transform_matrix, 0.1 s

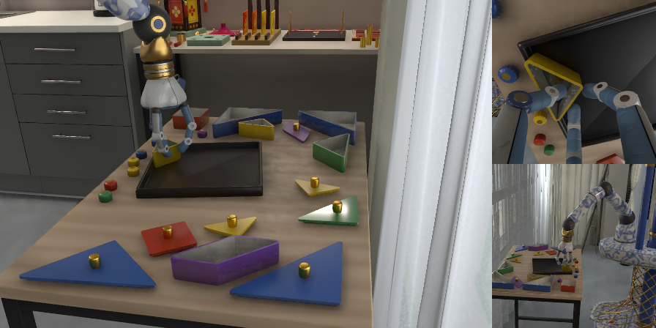R 353 447 41, 9 -3 -100, 96 -27 9, 24, tips 0 -20 146, 18 10 147, -17 10 147. Base. Camera 977 -293 409, -47 79 -40, 87 50 -3
matrix: 0.271 0.958 0.089 0.353 0.963 -0.270 -0.029 0.447 -0.004 0.093 -0.996 0.041; gripper: 0.024; thumb: 0.000 -0.020 0.146; index: 0.018 0.010 0.147; middle: -0.017 0.010 0.147
base: 0.000 0.000 0.000

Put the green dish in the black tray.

matrix: 0.271 0.958 0.088 0.358 0.962 -0.270 -0.031 0.441 -0.006 0.093 -0.996 0.062; middle: -0.018 0.010 0.147
